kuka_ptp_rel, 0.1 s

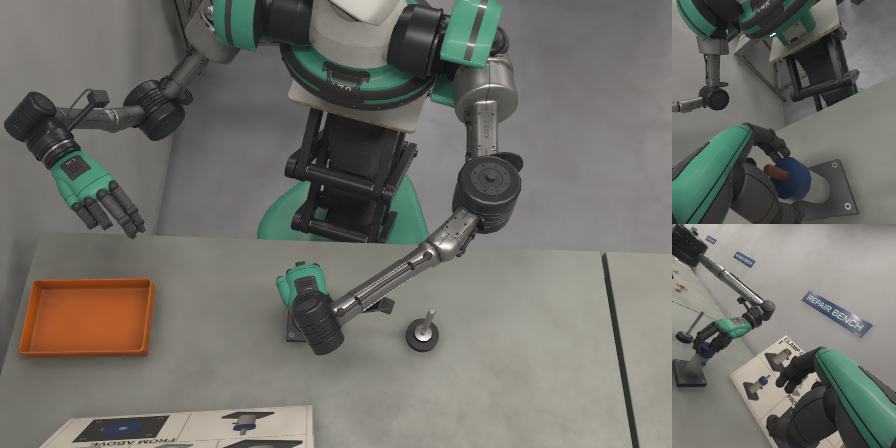R joints 45 29 12 101 87 -92 -36, 529 -231 241, 28 50 -82, 39 72 58, 34, tips 15 23 124, 23 71 125, 7 72 125, -10 40 66, -22 39 60. L joints 101 20 -93 58 130 -102 -107, 516 71 110, -1 -2 -100, 85 53 -2, 56, tips 15 -11 124, 24 -82 125, 6 -82 125, -10 -40 66, -21 -39 59. Torso joints 230. Base. Camera 881 222 1163, -44 -13 -89, -31 95 1

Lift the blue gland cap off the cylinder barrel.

R: PTP_REL {A1 0.01, A2 0.00, A3 0.00, A4 -0.11, A5 0.01, A6 -0.01, A7 -0.07}
R: GRIP(33.7)
L: PTP_REL {A1 -0.04, A2 -0.13, A3 0.03, A4 -0.19, A5 -0.05, A6 -0.06, A7 -0.04}
L: GRIP(55.6)
